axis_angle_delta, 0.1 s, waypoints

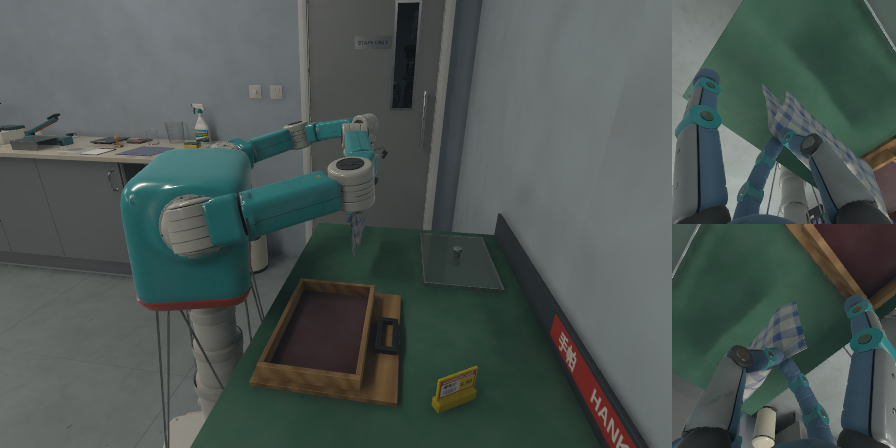R 424 60 217, 0 0 -100, -93 37 0, 0, tips 0 -10 121, 75 0 122, 0 3 120, -76 0 122. L 505 266 215, 0 0 -100, 93 -37 0, 0, tips 0 2 124, 78 0 121, 0 -10 124, -76 0 122. Base. Camera 193 -941 604, 16 91 -39, 98 -18 0

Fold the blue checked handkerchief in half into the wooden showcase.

right position: 0.1 0.0 1.2; rotation: -0.59 0.80 -0.07 0.1; gripper: 0.1; thumb: 0.0 0.5 -0.3; index: 0.0 0.0 0.0; middle: 0.0 -0.5 -0.2; ring: 0.0 0.0 0.0
left position: 0.0 0.0 1.1; rotation: 0.12 0.93 0.35 0.6; thumb: 0.0 -1.0 -0.6; index: 0.0 0.0 0.0; middle: 0.0 1.5 -0.8; ring: 0.0 0.0 0.0
base: 0.0 0.0 0.0
